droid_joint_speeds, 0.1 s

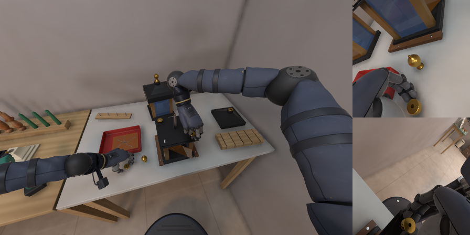R joints 102 12 -106 82 126 -108 -143, 446 -68 185, 0 0 -100, -86 -52 0, 18, tips 14 30 124, 24 63 125, 6 64 125, -10 43 56, -22 42 51. L joints 86 79 -124 132 34 -30 41, 375 244 15, 2 1 -100, -78 63 -1, 34, tips 15 -22 124, 23 -72 125, 6 -72 125, -10 -40 66, -21 -39 60. Torso joints 696. Base. Head 0 45. Camera 132 0 590, 71 0 -70, 0 -100 0

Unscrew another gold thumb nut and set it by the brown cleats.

[0.21, 0.03, 0.04, 0.04, 0.20, -0.09, 0.06, 0.97, 0.003, 0.016, -0.006, 0.001, -0.009, 0.000, 0.000, 0.000, 0.000, 0.000, 0.000, 0.000, 0.000, 0.000, 0.000, 0.48, 0.28, 0.06, 0.32, 0.80, -0.28, -0.66, 0.65, 0.000, 0.000, 0.000, 0.000, 0.000, 0.000, 0.000, 0.000, 0.000, 0.000, 0.000, 0.000, 0.000, 0.000, 0.000, -0.008, 0.000, 0.000, 0.00, 0.00, 0.00]
